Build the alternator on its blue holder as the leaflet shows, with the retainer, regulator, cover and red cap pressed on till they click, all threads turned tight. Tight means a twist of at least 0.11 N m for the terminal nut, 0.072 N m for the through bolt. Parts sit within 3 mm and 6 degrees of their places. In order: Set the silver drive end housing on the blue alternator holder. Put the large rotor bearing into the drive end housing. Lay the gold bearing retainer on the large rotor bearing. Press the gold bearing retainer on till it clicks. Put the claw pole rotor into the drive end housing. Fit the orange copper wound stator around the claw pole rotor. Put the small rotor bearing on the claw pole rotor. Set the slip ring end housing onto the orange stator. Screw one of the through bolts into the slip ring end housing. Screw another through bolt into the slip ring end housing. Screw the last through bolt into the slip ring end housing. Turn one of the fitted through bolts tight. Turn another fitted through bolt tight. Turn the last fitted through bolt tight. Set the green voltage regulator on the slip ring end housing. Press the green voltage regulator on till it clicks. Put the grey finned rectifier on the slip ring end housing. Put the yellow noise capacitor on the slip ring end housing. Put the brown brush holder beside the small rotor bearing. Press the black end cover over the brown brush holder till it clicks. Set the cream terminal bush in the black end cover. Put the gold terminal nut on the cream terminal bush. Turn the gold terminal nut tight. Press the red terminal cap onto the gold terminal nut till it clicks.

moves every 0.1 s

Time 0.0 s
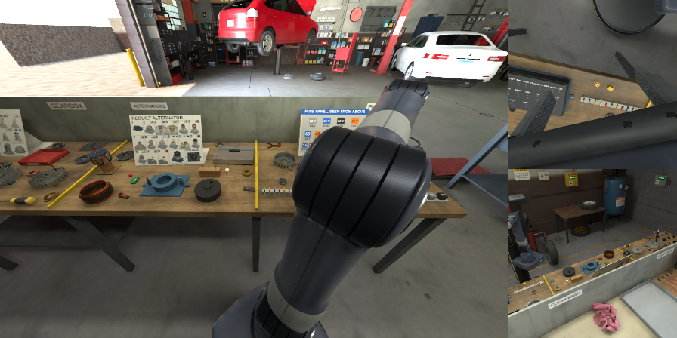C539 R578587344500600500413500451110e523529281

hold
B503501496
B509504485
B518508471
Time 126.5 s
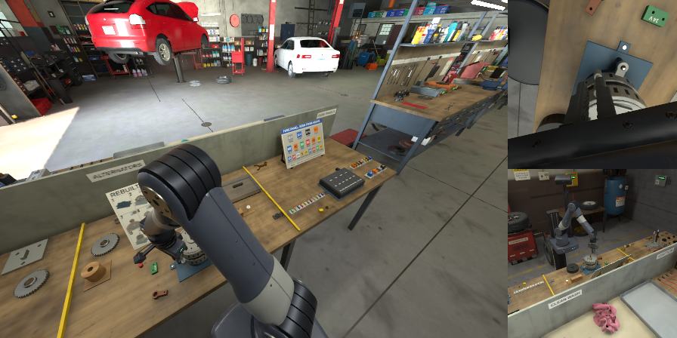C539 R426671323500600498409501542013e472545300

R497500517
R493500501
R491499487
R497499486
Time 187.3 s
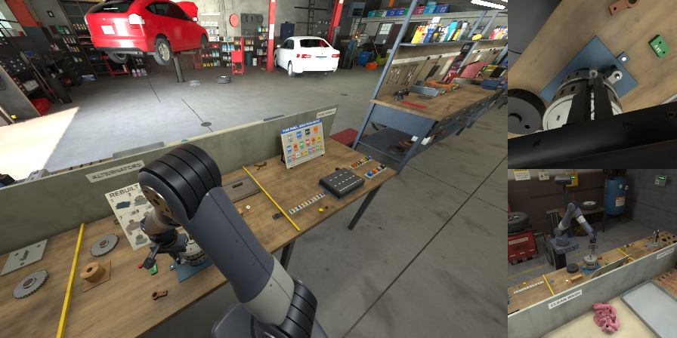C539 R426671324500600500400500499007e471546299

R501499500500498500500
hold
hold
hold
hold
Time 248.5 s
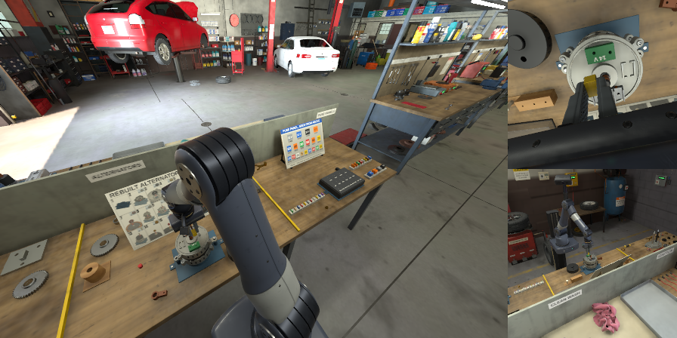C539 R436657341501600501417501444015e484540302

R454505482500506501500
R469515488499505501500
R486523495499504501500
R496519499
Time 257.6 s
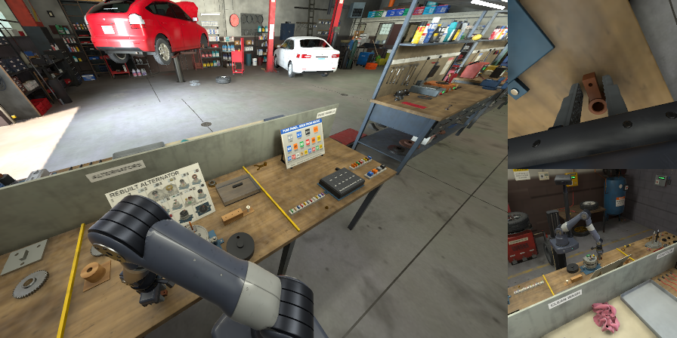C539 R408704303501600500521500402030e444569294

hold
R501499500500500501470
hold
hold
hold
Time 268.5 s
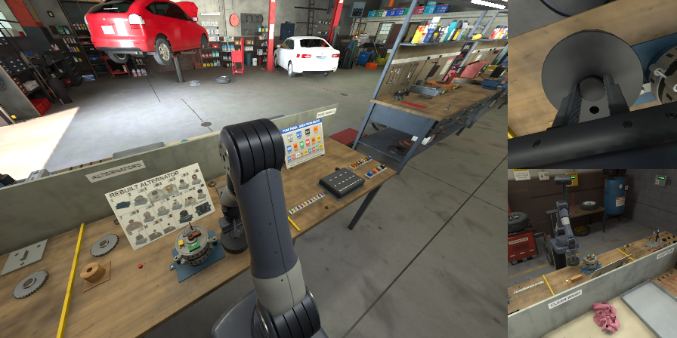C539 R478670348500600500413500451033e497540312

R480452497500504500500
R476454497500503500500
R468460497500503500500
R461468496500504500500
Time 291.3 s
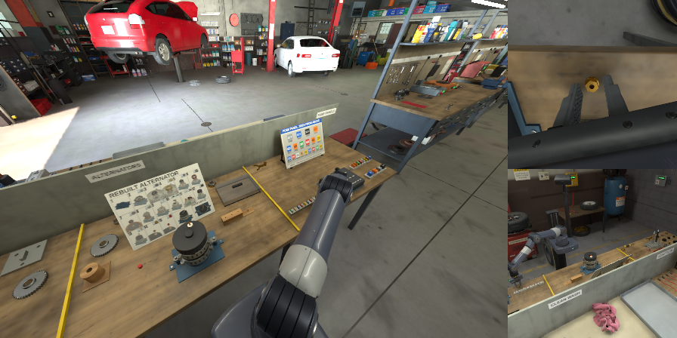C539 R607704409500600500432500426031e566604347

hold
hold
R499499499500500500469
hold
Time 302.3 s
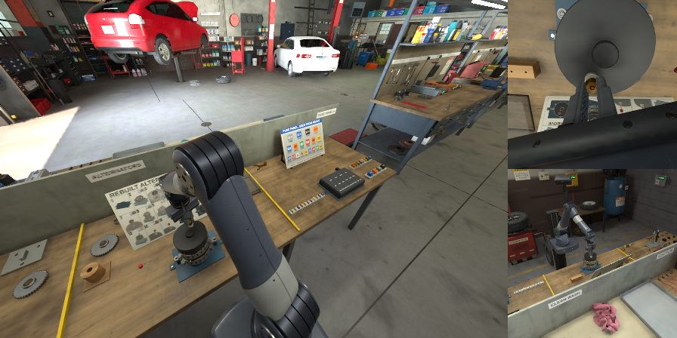C539 R432656353500600500436500423014e480544308

R501502500
R501502500
R501501500
R501501499
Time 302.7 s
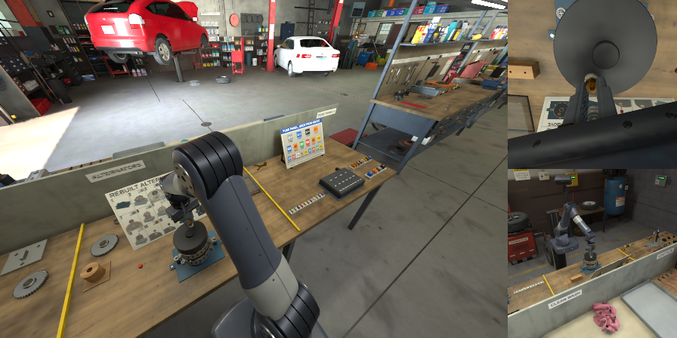C539 R432657353500600500436500423014e479545308

R501502499
R502502499
R502503499
hold
R501503500
hold
R501502500
hold
R501500500
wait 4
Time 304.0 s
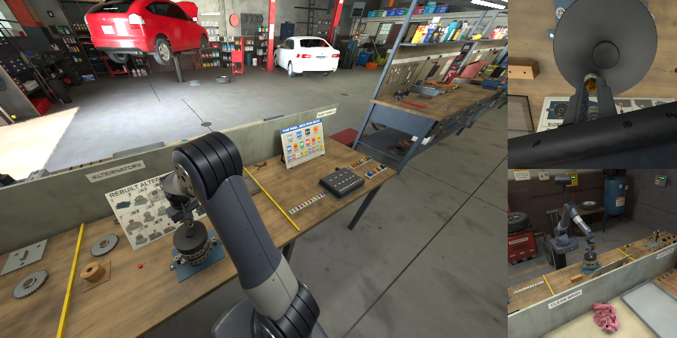C539 R431658353500600500436500423014e479545309

R501500500500524500500
R501500500500548500500
R501500499500556500500
R501500499500558500500
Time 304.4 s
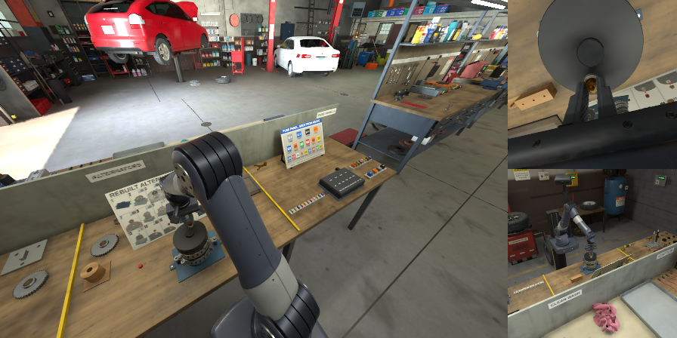C539 R431658353500600500405500470014e479545309

R501500499500558500500
R501500499500554500510
R501500499500533500507
R501499500500512500500
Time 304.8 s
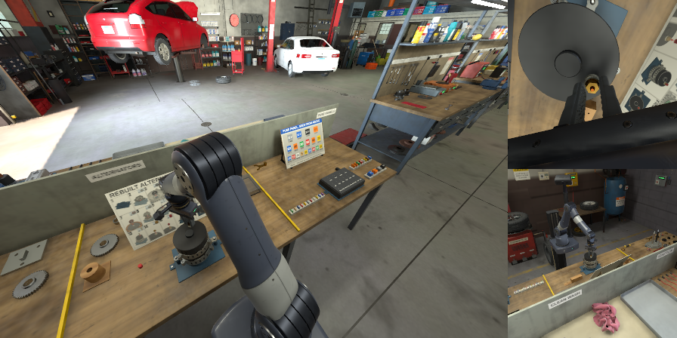C539 R432658353501600500409501540021e479545309

R501499500
R501499499
R502501493
R503501490
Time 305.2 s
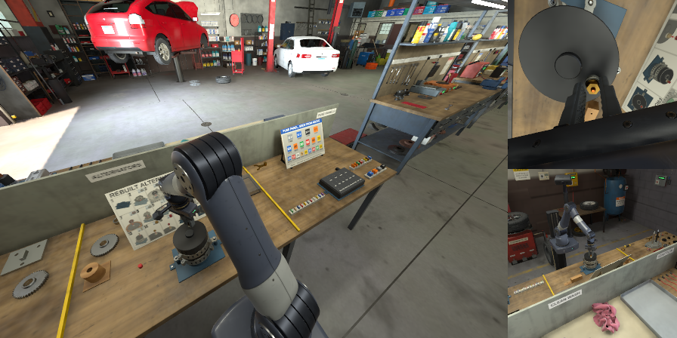C539 R432658352501600500409501542021e479545308

R506500501
R510501513
R504500516
R496500509
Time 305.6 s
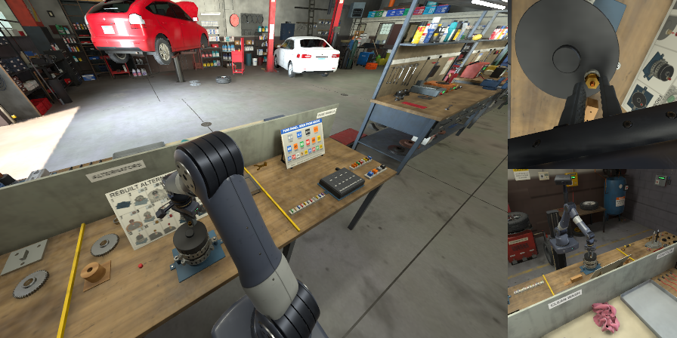C539 R433658355500600500409500542021e479545310

R490500494
R490500482
R497500483
R506500492
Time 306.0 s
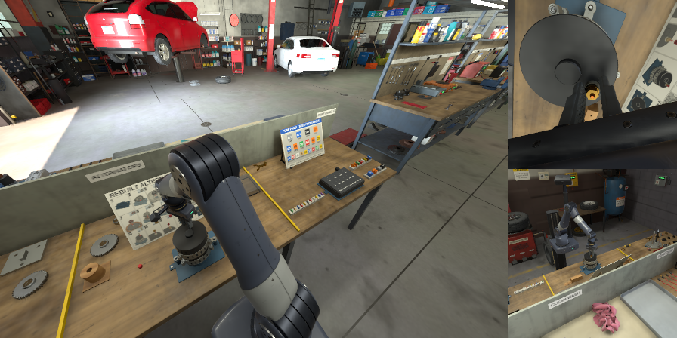C539 R430658351501600500409501542021e478545308

R513500506
R513500517
R506500517
R495500509
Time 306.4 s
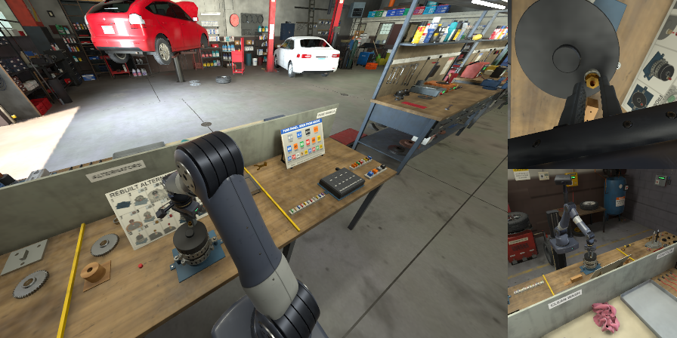C539 R433658355500600500409500542021e479545310

R489500494
R489500482
R496500483
R507500491
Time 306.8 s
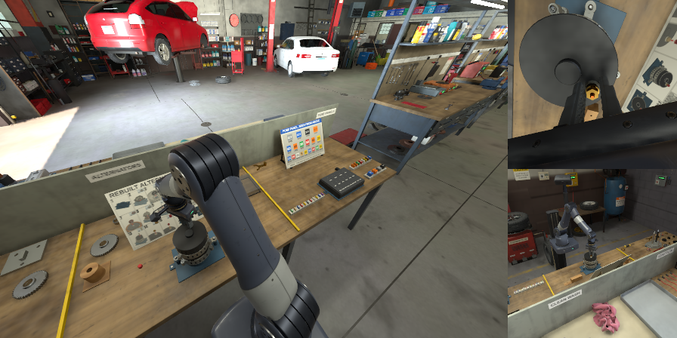C539 R430658351501600500409501542021e478545308

R513500505
R513499517
R506500517
R496500509
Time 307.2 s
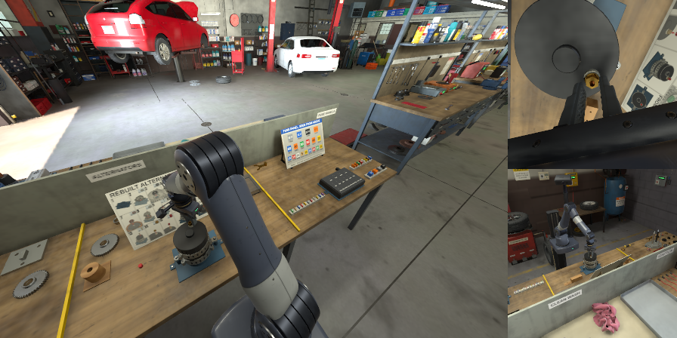C539 R433658355500600500409500542021e479545310

R489500494
R489500482
R497499482
R506499491
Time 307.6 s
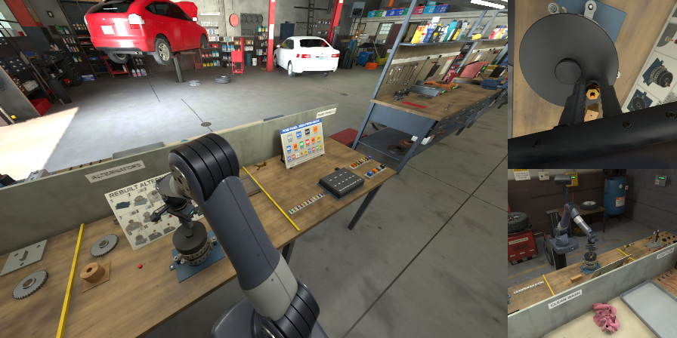C539 R430658351501600500409501542021e478545308

R513499506
R512500518
R505500517
R496500508
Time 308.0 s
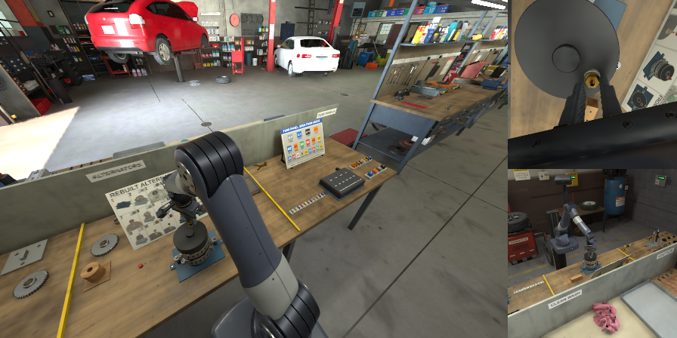C539 R433658355500600500409501542021e479545310

R489499493
R490499482
R497499483
R506499491
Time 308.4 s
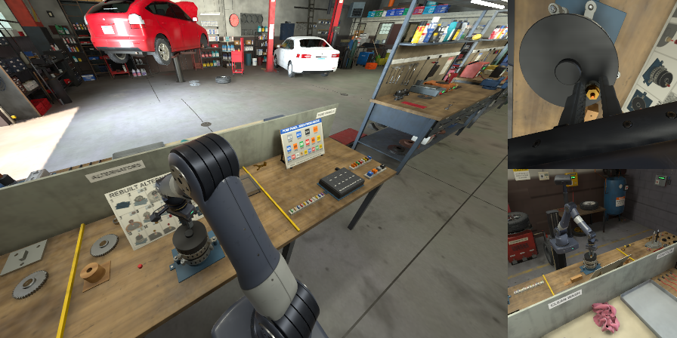C539 R430658351501600500409501542021e478545308

R513499506
R512499518
R505500517
R496500508
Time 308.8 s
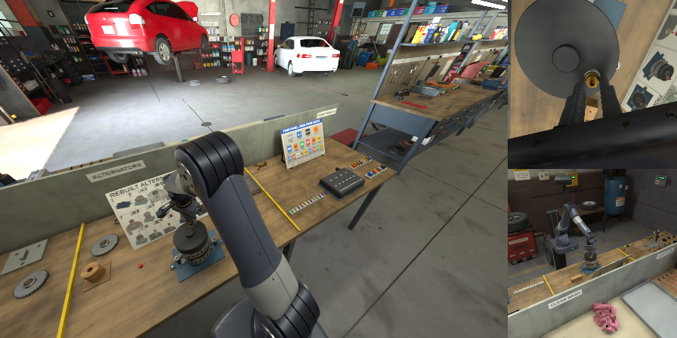C539 R433658355500600500409500542021e479545310

R489499493
R490499482
R497499483
R506499491
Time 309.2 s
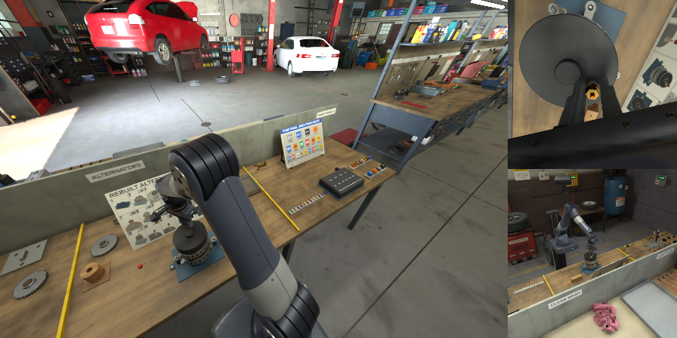C539 R430658351501600500409501542021e478545308

R514499506
R512499518
R505500516
R496500508
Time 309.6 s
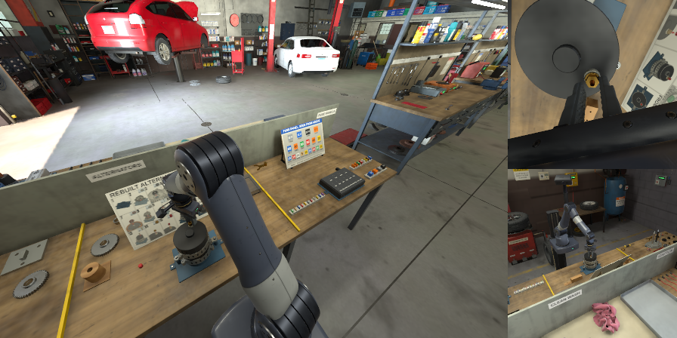C539 R433658355500600500409500542021e479545310

R489500494
R489500483
R491499486
hold
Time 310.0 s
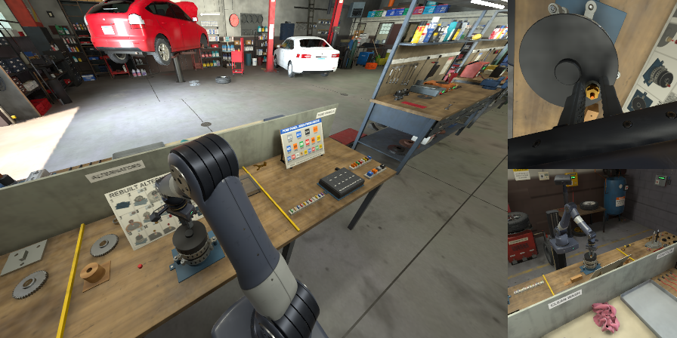C539 R429658351502600500409502542022e477546308

R497499500
hold
hold
hold
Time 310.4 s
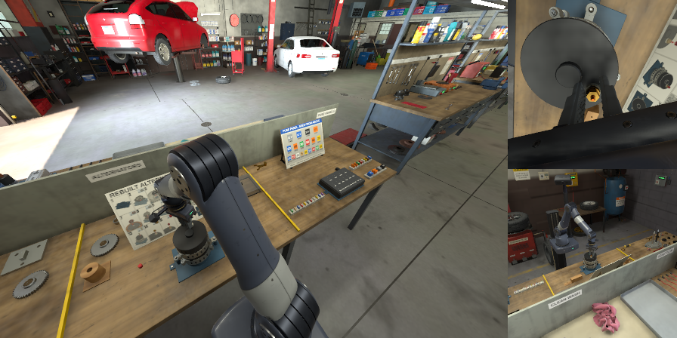C539 R429658351502600499409502542022e477546308

hold
hold
R499499501
R504499499
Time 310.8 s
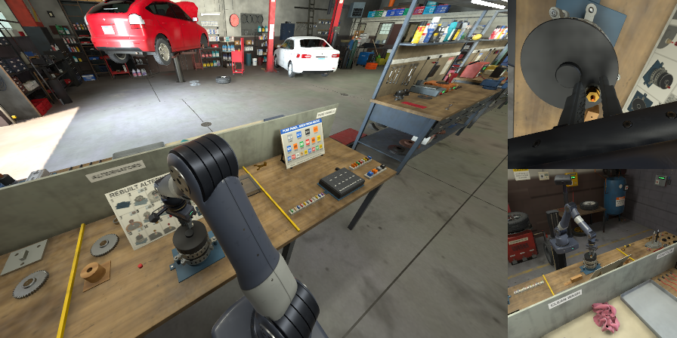C539 R429658351502600499409502542022e477545308

R510500498
R514500507500500501500
R512499518
R505500517
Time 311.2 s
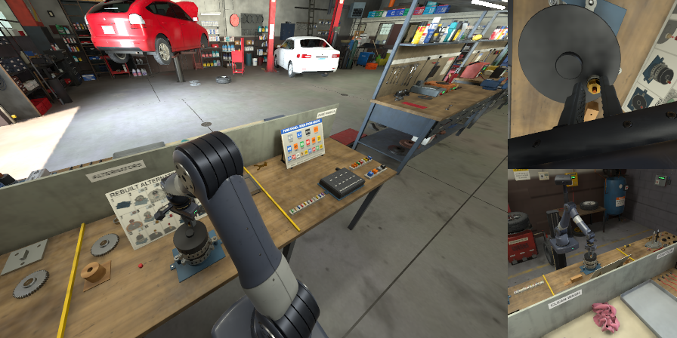C539 R433658354500600500409500542022e480545309

R495500508
R489499493
R490499482
R497499483
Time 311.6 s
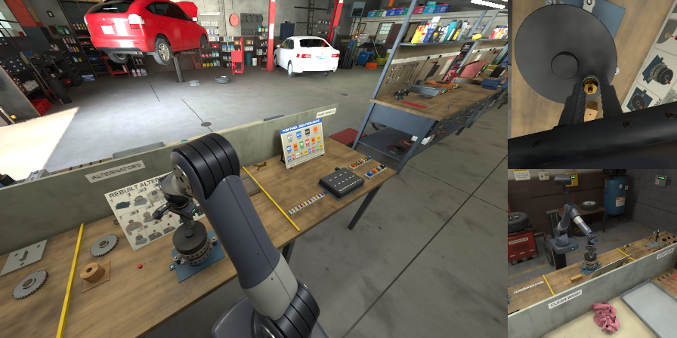C539 R430659352501600499409501542022e477546309

R507499491
R513499506
R512499518
R506500517
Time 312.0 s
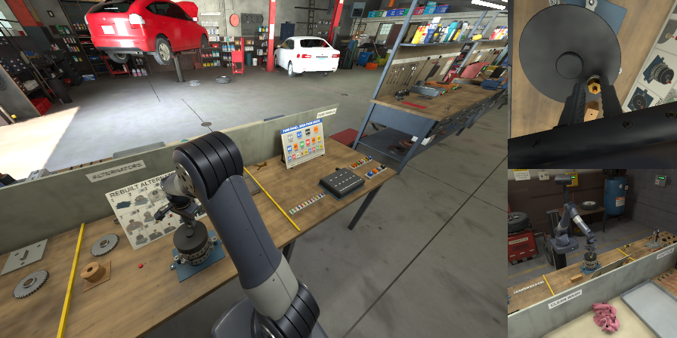C539 R433658354500600500409500542022e480545309

R496500508
R489499493
R490500482
R497499483
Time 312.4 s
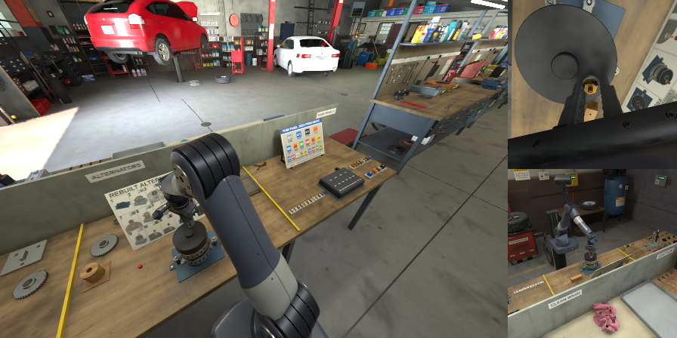C539 R430659352501600499409501542022e477546309

R507499491
R514499506
R512499518
R505500516
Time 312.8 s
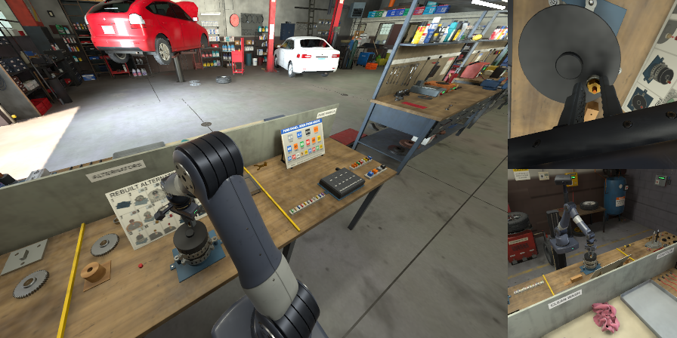C539 R433658354500600500409500542022e480545309

R496500508
R489499493
R490499482
R497499483
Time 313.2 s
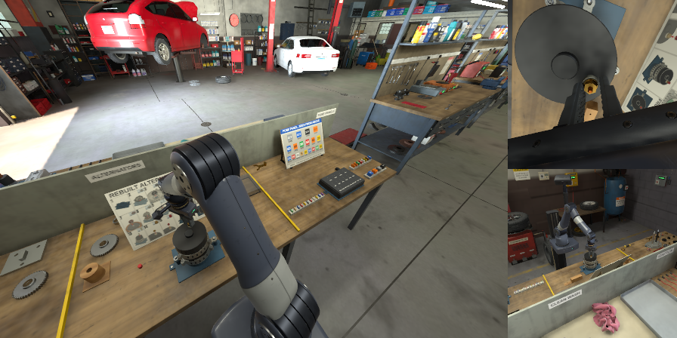C539 R430659352501600499409501542022e477546309

R507499491
R514500506
R513500518
R505500516
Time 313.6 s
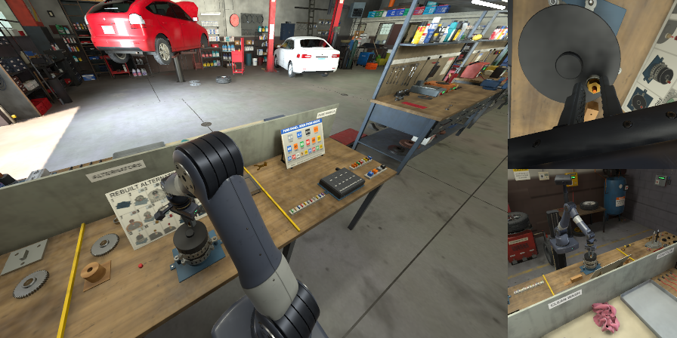C539 R433658354499600500409499542022e480545309

R496500508
R489500493
R490500482
R497499483
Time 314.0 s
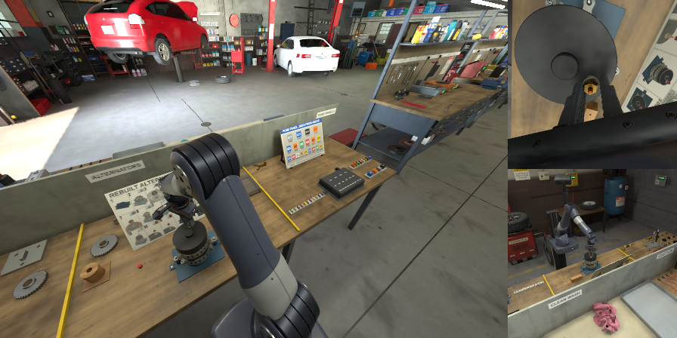C539 R430659352501600499409501542022e477546309

R506499492
R513499506
R512499517
R505500516
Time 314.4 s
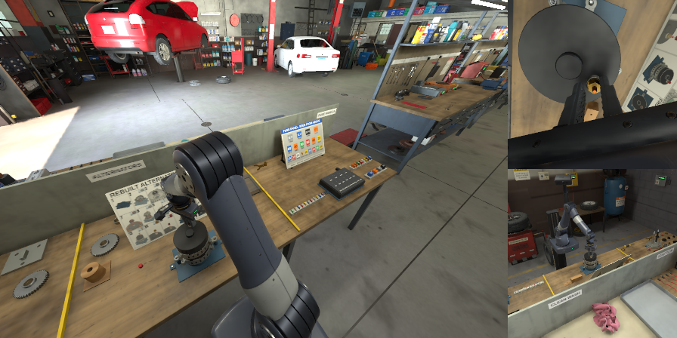C539 R433658354500600500409500542022e480545309

R496500508
R489499494
R490499483
R496499490
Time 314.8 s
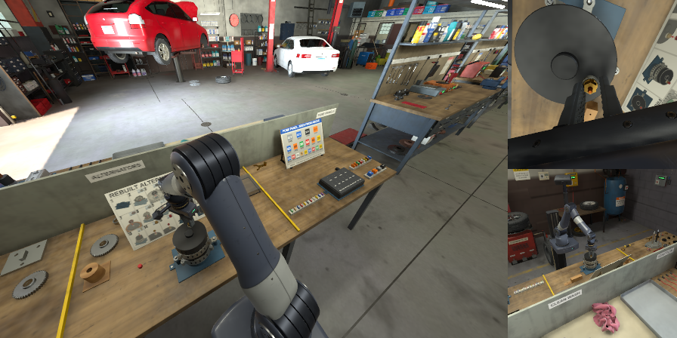C539 R430659352501600499409501542022e477546309

R504499501500497501500
R506499505500480501500
R504500502500462500500
R501500500500454500500
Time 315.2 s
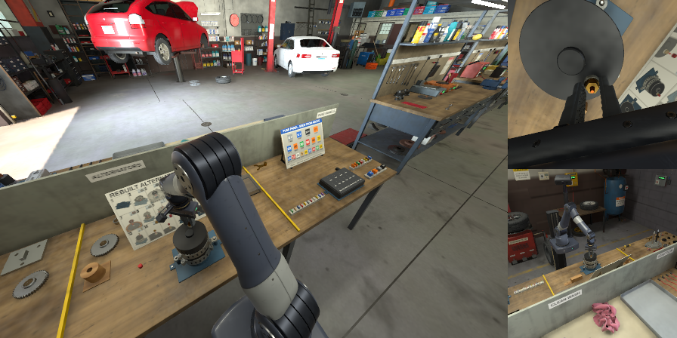C539 R431659353501600500401501514021e478545309

R501500499500456500500
R501499500500473500500
R501499500500490500500
hold
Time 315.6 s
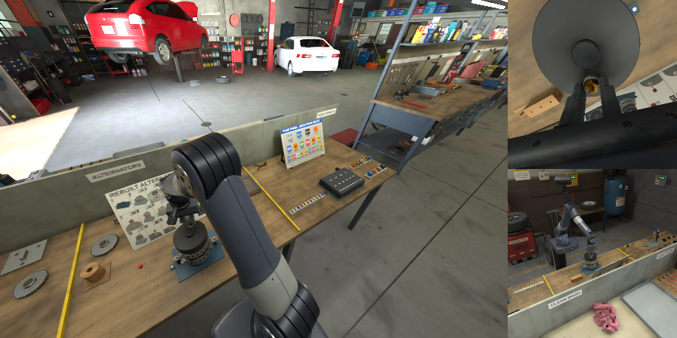C539 R431659353501600500404500471021e478545309

hold
R502499499500500500479
R502499499500503500500
R501499499500517500500
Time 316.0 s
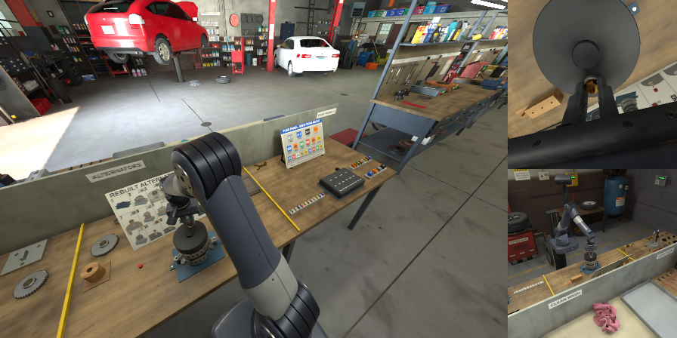C539 R432659353501600500403501477016e479545309

R501499500500531501500
R501499500500537501500
R501499500500539500500
R502499500500539500500
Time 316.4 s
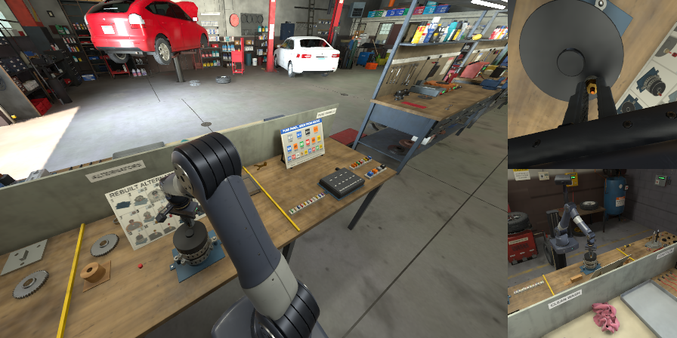C539 R431659353500600500405500531014e479545309

R502499500500540500500
R502499500500540500500
R502499500500537500500
R502499500500524500500
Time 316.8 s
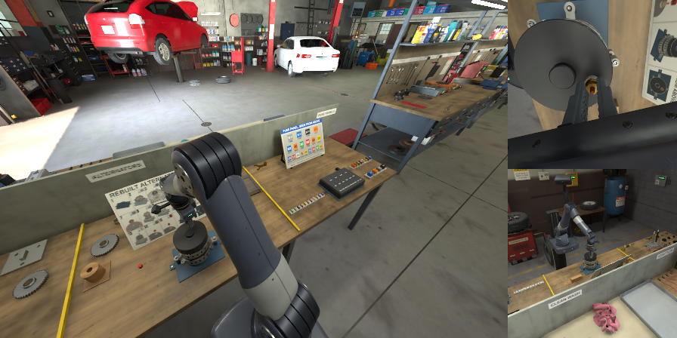C539 R431659353500600500434500575015e479545309

hold
hold
hold
R502499499500501500510
R502499499500501500509
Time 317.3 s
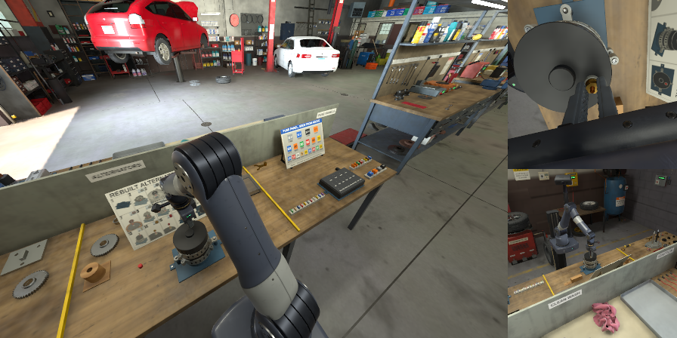C539 R432659353500600500437500578016e479545309

hold
hold
hold
hold
R496485498
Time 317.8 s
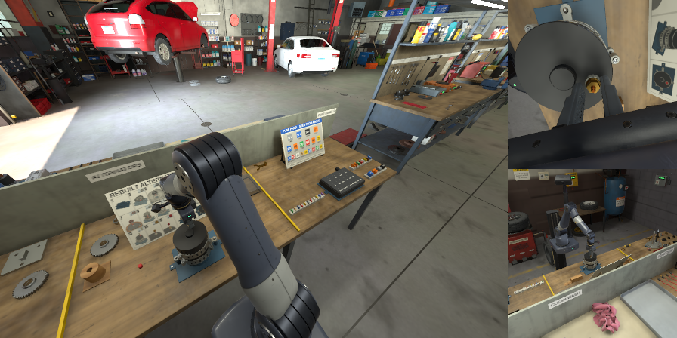C539 R432659353500600500438500578024e479545309

R489472495500500500506
R474480489
R459498484
R452511481500499500500
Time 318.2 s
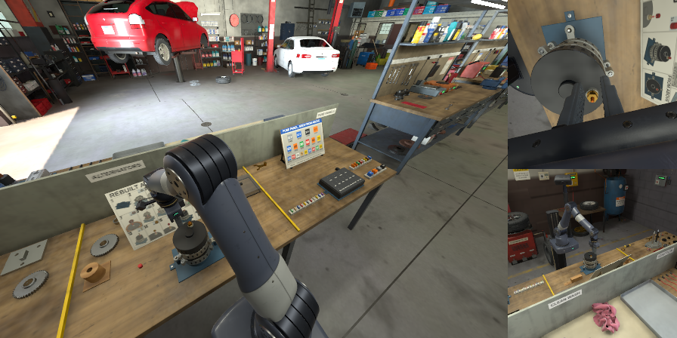C539 R420652349500600500438500578024e475546306

R453518481
R457526483
R461533484
R463536485500499501500
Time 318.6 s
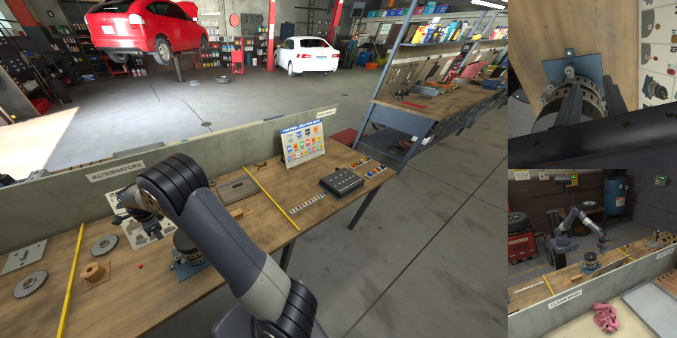C539 R401663341501600500437501578030e461556306

R464537485
R465537486
R464537486
R464537486500499501500
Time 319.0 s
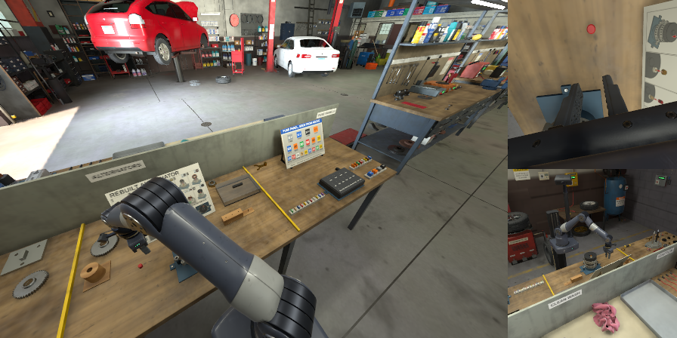C539 R385679335501600500436501577030e447572306

R468537487
R477535490
R488529495
R496519498
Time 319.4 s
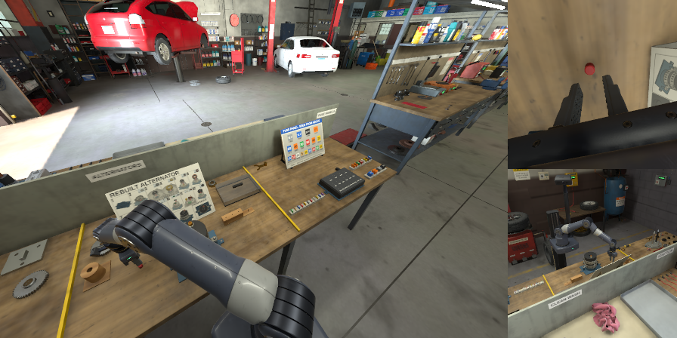C539 R374695331501600500436501577030e438587306

R499509499
hold
R501500500
R501499500
hold
R501500499
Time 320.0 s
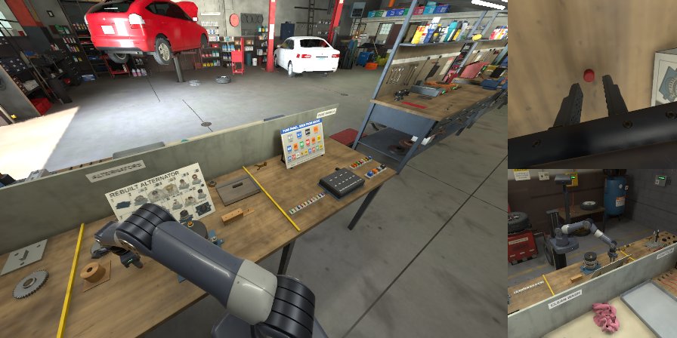C539 R373697331500600500436500577030e437589306

R500507497
R499514495
R500514496
R501510498
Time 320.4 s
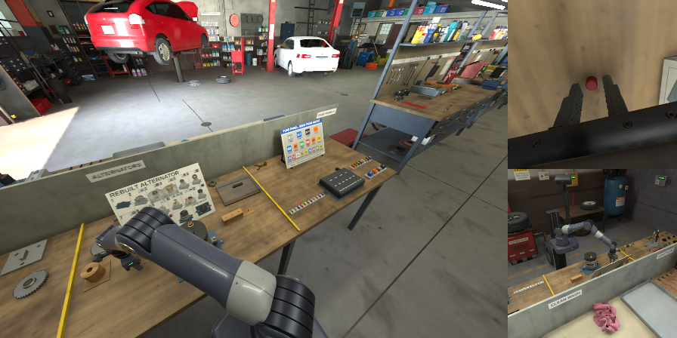C539 R373702329500600500436501577030e436593305

R501506499
hold
R501500500
R501499500500500500470
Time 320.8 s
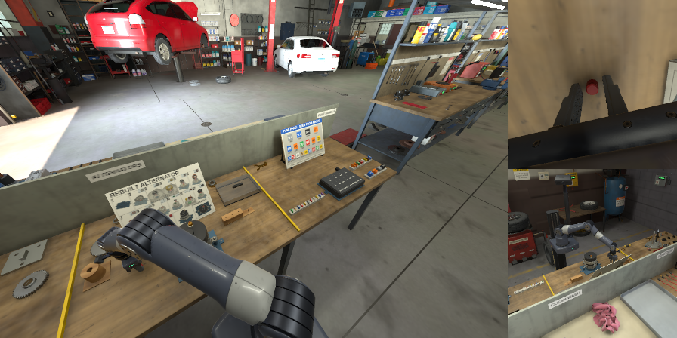C539 R373704329500600500436500577030e436594305

hold
hold
hold
hold
hold
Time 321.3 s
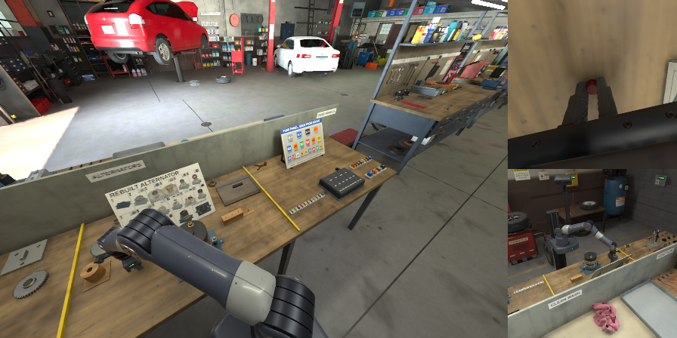C539 R373704329500600500436501577015e436594305

R501485500
R502469500
R509458503
R517456506
